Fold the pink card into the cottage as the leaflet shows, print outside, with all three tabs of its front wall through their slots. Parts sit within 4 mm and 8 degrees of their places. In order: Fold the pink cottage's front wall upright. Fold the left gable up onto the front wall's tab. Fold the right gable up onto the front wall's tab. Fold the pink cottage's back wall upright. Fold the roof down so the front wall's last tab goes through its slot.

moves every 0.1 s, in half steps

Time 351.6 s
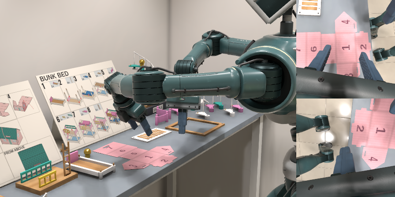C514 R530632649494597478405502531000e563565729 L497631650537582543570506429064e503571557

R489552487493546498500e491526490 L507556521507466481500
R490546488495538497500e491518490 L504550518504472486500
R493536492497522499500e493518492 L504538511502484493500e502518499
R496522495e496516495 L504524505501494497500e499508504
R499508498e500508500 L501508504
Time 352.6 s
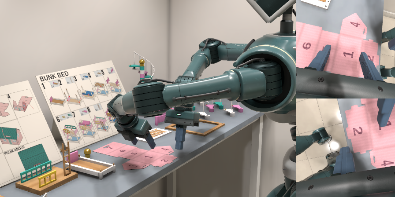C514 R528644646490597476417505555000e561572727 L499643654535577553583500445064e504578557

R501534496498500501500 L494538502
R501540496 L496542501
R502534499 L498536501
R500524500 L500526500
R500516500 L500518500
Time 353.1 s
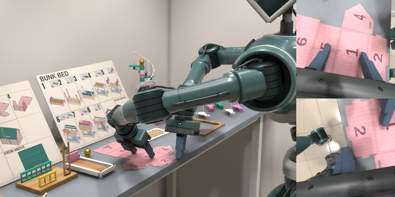C514 R528652645490596475417505555000e561577726 L498652654536577553583500445064e504583559

R500510500 L500512500
R500508500 L500512500500502500500
L500514500
hold
hold
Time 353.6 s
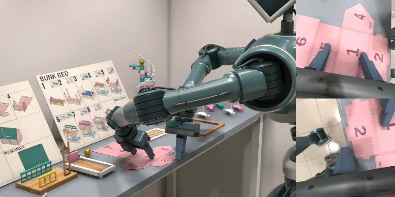C514 R528653645489596475417505555000e561578726 L498652654536576554583500444064e504584560

R495504504 L500512500498500501500
R492502507 L500510500
R487502511
R487502511
R490500507
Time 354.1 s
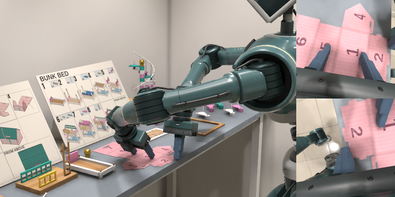C514 R527653646490596475417506555000e561578726 L498652654536576554583500444064e504584560

hold
R494496502
R496492501
R496488501
R494484502e498484501
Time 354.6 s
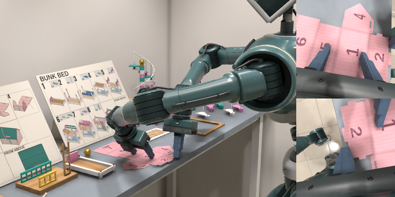C514 R527651647490596475417506555000e562577726 L498652654536576554583500444064e504584560

R493480504
R491476505
R487474506
R487474506
R493478504
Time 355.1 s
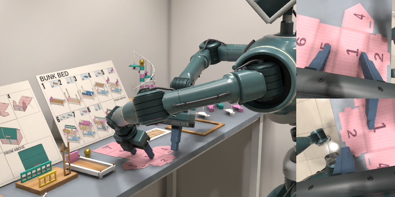C514 R524645648490596475417505555000e562573727 L498652654536576554583500444064e504584560

R499482503498500501540
R498488501492500509540
R497494503485500518540
R494504506479500521540
R492510509479500521534
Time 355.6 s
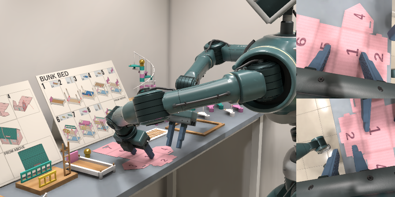C514 R523643649478591464416501555034e567574733 L498652654536576554583500444064e504584560

R494508506487500512500
hold
R497500499498500501500
hold
hold
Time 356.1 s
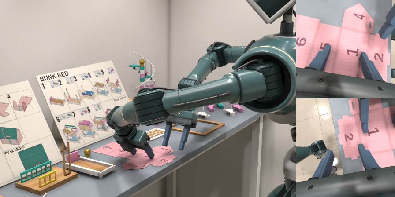C514 R523644649474588460416500555054e570577736 L498652654536576554583500444064e504584560

R512504492501500485460 L502512499
R522508484504500472460
R520510483504498472460
R513510489501498477460
R509510495500498479466
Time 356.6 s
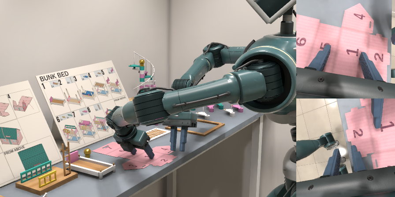C514 R527646646494592462418517554020e566577732 L498652654536576554583500444064e504584560

R507510496499498477500
R505516496498498473500
R503520497495496470500
R502522499496498480500e488514483
R500520500e496506493
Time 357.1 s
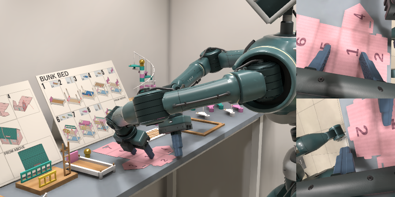C514 R528650645513591460422535552000e563581727 L498652654536576554583500444064e504584560

R496514501500500500500
R494510502
R493506504
R492504507
R490502507
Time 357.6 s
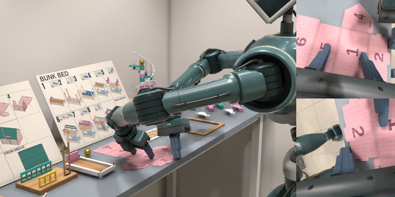C514 R527652646513591460422534552000e563582727 L498652654536576554583500444064e504584560

R490502507
R493498504
R493496504
R493490504
R493484504
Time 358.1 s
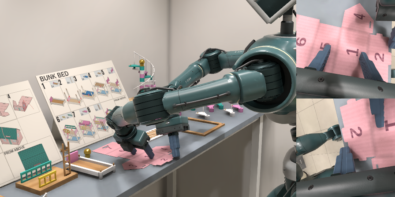C514 R526650647514590460422535551000e563582727 L497652654536576554583500445064e504584560

R491480505503500503500
R488480508505500509500
R486480509509500514500
R482480510512502519500
R482482510513502521500
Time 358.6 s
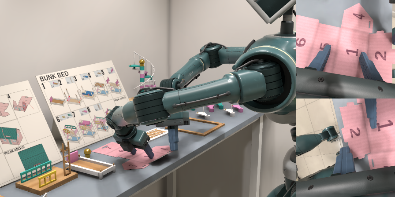C514 R524645648504594466419523554000e563576728 L497652654536576554583500445064e504584560

R484484509513500521500
R496486501513500521500
R508488491511500522540
R508492493500500521540
R500496500488500523540
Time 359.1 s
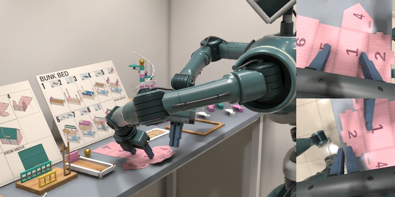C514 R524642648485595472416503555012e563570729 L497652654536576554583500445064e504584560

R494502506480502523540
R492506509479500519538
R496506506485500511500
hold
hold
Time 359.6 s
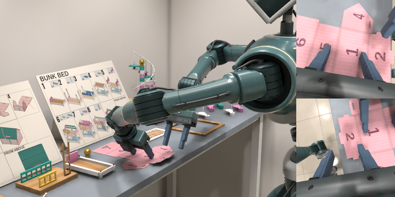C514 R523643649474588460417501555055e570575736 L497652654536576554583500445064e504584560

R498500501
R497504503501500502500
R492516507494498506500
R488528510486496509500
R485532513486496509500e522524516
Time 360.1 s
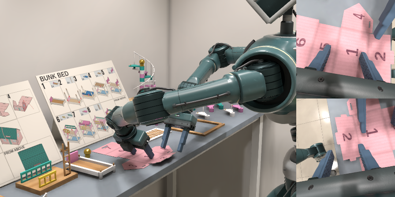C514 R521647651471584454416500554055e572578738 L497652654536576554583500445064e504584560

R485526511490498507500
R484514509
R486506509
R488494508
R491488505
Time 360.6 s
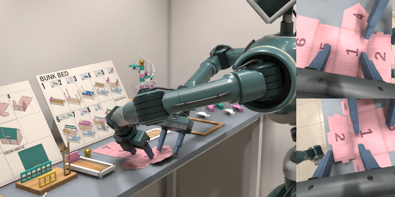C514 R518648653470582451415500553055e574580739 L497652654536576554583500445064e504584560

R493488504
R493492504
R491490505
R488484508
R486484509
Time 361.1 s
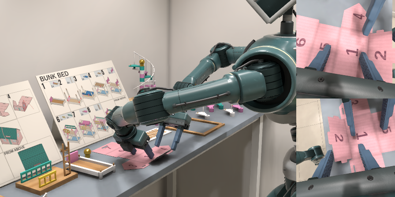C514 R516645654470582451415500553055e574578739 L497652654536576554583500445064e504584560

R490486507500500500460
R495494504500500500460
R498500501500500500460
R498508501500500500460
R498510501500500500464
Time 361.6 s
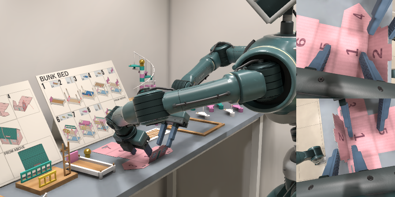C514 R515644655470582451415500553023e574577739 L497652654536576554583500445064e504584560

R498508501
hold
R500502500
hold
hold
